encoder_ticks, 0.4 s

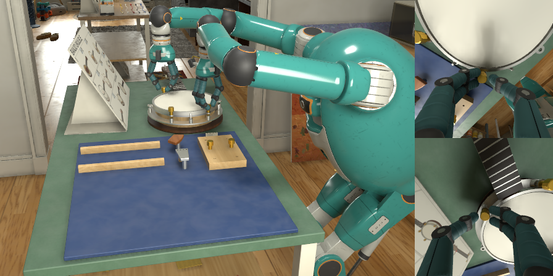R joints 116 66 -71 79 -82 98 60, 598 -244 89, 0 1 -100, -94 33 0, 18, tips 0 -18 145, 12 17 147, -12 17 147. L joints 126 33 -70 91 -80 97 -56, 460 -56 88, 0 0 -100, -79 -62 0, 15, tips 0 17 145, 12 -14 146, -12 -16 146. Torso joints 361. Base. Camera 601 1279 568, -9 -91 -41, -99 10 0
3371,2798,1246,2951,1116,3163,2734,18,0,-18,145,12,17,147,-12,17,147,3478,2428,1249,3081,1138,3147,1412,15,0,17,145,12,-14,146,-12,-16,146,361,0,0,2048

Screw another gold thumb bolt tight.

3352,2793,1277,2954,1099,3176,2150,18,0,-18,145,12,17,146,-12,17,147,3497,2433,1222,3077,1156,3126,1992,14,0,16,145,12,-13,145,-12,-16,146,361,0,0,2048
